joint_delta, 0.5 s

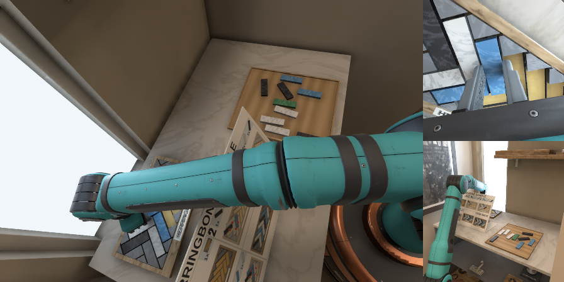R joints -11 31 78 0 71 150, 927 164 36, 0 0 -100, 66 -75 0, 24. Base. Camera 623 198 649, 22 -43 -88, -97 -21 -14

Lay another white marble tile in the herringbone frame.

R500500499500501500515 B500500500
